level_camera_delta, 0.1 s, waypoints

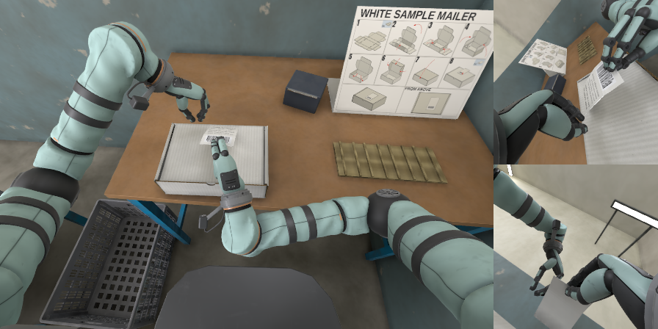R -70 369 281, -29 20 94, -1 -98 21, 0, tips 12 33 104, 16 42 105, 4 41 105. L -128 382 374, -5 100 -2, -93 -5 -36, 4, tips 13 -31 105, 18 -48 105, 4 -48 106. Base. Head 2 50. Camera 1335, 0 85 52, 100 0 0

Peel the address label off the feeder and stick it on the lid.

R500500500500501500500t502512496i500490495m500495497 L500500500500500500500t500499500i500500500m500500500 B500499500
